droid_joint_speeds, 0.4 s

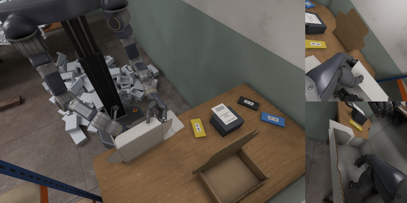R joints -4 31 -25 70 29 -64 -30, 536 31 857, 3 -1 -100, 58 81 1, 55, tips 14 16 123, 23 85 125, 6 86 125, -10 41 65, -21 39 59. L joints 45 11 -51 105 13 -41 92, 584 132 1040, 64 -74 -22, -69 -67 28, 27, tips 21 -26 124, 23 -68 125, 6 -68 125, -10 -40 64, -22 -39 58. Torso joints 652. Base. Camera 913 18 1643, -57 22 -79, 45 89 -8

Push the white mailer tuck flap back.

[0.00, 0.00, 0.00, 0.00, 0.00, 0.00, 0.00, 0.34, 0.000, 0.000, 0.000, 0.000, 0.000, 0.000, 0.000, 0.000, 0.000, 0.000, 0.000, 0.000, 0.000, 0.000, 0.000, -0.27, 0.40, 0.19, 0.09, 0.18, -0.82, 0.77, 0.00, -0.001, 0.102, -0.007, 0.001, -0.098, -0.005, 0.000, -0.094, -0.002, 0.000, 0.000, 0.000, 0.002, 0.000, 0.003, 0.000, 0.000, 0.000, 0.000]
